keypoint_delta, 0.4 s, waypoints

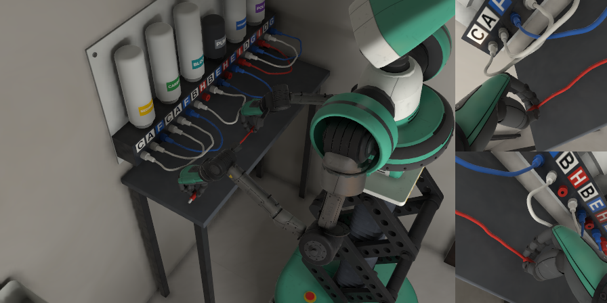R 44 1193 1225, 4 99 11, -84 -2 55, 6, tips 15 35 125, 23 55 126, 7 57 126, -10 40 59, -21 40 54. L -138 1193 950, -7 99 -8, 84 1 -54, 6, tips 15 -35 124, 24 -56 126, 6 -57 126, -9 -40 59, -21 -40 54. Base. Camera 1241, -2 73 68, 100 3 0

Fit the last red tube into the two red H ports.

R500474500495500503506500496t503524491i498489496m499488494r499502497l500502497 L500474500495499503505500496t502478491i498511496m499511495r499498497l500499499 B500500500
